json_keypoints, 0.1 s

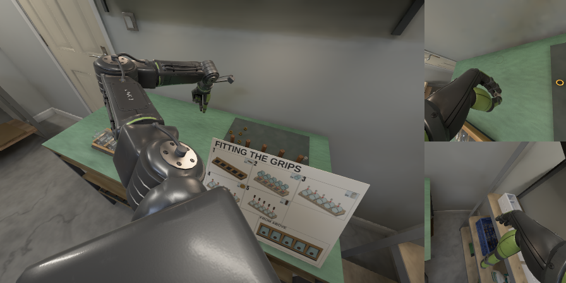R 506 -189 505, 0 0 -100, 100 0 0, 96, tips 15 -12 123, 21 106 124, 4 106 125, -13 107 122, -28 104 102. L 277 682 172, -14 -11 -98, -16 -98 13, 4, tips 15 -37 124, 24 -56 125, 6 -55 125, -10 -43 56, -22 -42 51. Base. Head 66 46. Camera 54 76 615, 28 63 -72, 91 -41 0
{"right": {"points": [506.6, -188.9, 625.0, 448.2, -188.9, 505.2, 564.2, -188.9, 504.9], "thumb": [14.9, -12.0, 123.1], "index": [21.1, 105.7, 124.2], "middle": [3.9, 106.3, 125.3], "ring": [-12.5, 106.7, 121.6], "little": [-28.1, 104.4, 102.2]}, "left": {"points": [293.7, 695.4, 290.5, 274.8, 670.4, 174.1, 278.5, 693.6, 170.9], "thumb": [15.5, -36.7, 124.2], "index": [23.7, -55.7, 125.5], "middle": [5.9, -55.2, 125.4], "ring": [-10.2, -43.0, 56.0], "little": [-22.1, -42.2, 51.0]}, "base": [0.0, 0.0, 0.000], "head": [1.152, 0.804]}

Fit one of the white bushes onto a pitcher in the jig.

{"right": {"points": [506.4, -189.1, 624.9, 448.2, -189.1, 505.0, 564.2, -189.1, 504.8]}, "left": {"points": [238.6, 713.1, 296.0, 216.5, 686.1, 180.7, 218.0, 705.8, 177.6], "thumb": [15.6, -44.6, 121.9], "index": [22.8, -51.9, 124.2], "middle": [5.7, -50.5, 123.5], "ring": [-10.5, -42.5, 56.6], "little": [-21.7, -42.2, 50.9]}, "base": [0.1, 0.0, 0.000], "head": [1.150, 0.803]}
